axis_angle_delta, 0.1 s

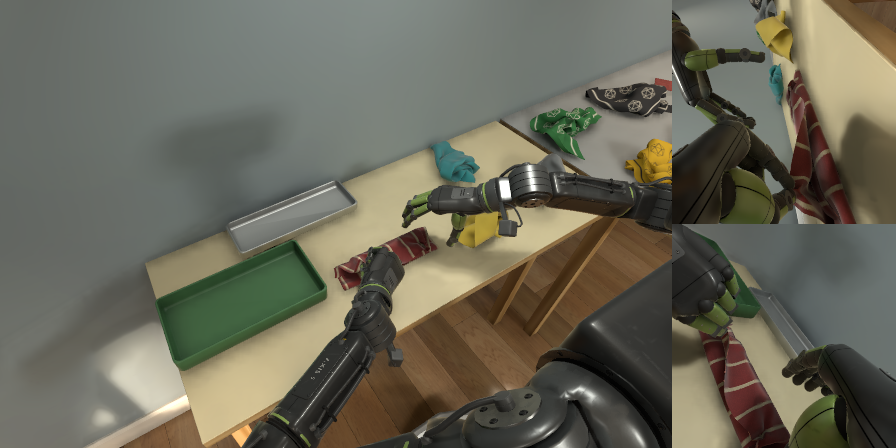R 454 -55 868, 19 20 -96, 74 61 27, 88, tips 15 -5 124, 21 98 125, 4 98 125, -13 98 122, -27 95 107. L 460 97 839, 83 0 -56, -9 99 -14, 0, tips 12 -42 122, 17 -53 124, 7 -45 63, -10 -43 56, -22 -41 51. Base. Camera 53 390 1515, 59 -32 -74, -50 -87 -2

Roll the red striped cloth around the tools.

right position: 0.4 0.3 0.1; rotation: 0.47 0.62 -0.64 7.9; gripper: 8.8; thumb: 0.0 0.0 0.0; index: 0.0 0.0 0.0; middle: 0.0 0.0 0.0; ring: 0.0 0.0 0.0; little: -0.1 0.3 -0.2
left position: 0.0 0.1 0.0; gripper: 0.0; thumb: 0.5 -2.1 -0.9; index: 0.4 2.1 -1.0; middle: 0.0 0.1 0.1; ring: 0.0 0.0 0.0; little: 0.0 0.0 0.0
base: 0.0 0.0 0.0
